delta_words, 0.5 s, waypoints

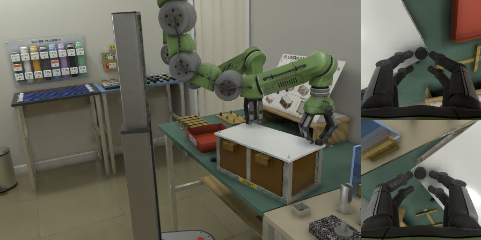R 447 441 1091, 0 100 0, -100 0 -2, 33, tips 18 -24 147, 18 25 147, -18 23 146, -18 -24 147. L 277 441 1339, 0 100 0, -7 0 100, 33, tips 19 24 146, 18 -24 147, -18 -24 146, -18 24 146. Base. Camera 621, -2 30 95, 100 6 0

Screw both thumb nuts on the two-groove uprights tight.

R left 15 down 2 near 11 tipaway 3 ccw 65 tipleft 2 close 1t500500500i500500500m500500500r500500500 L left 12 down 2 away 15 tipaway 2 ccw 64 tipright 3 open 1t500500501i500500500m500499500r500500500 B500500500
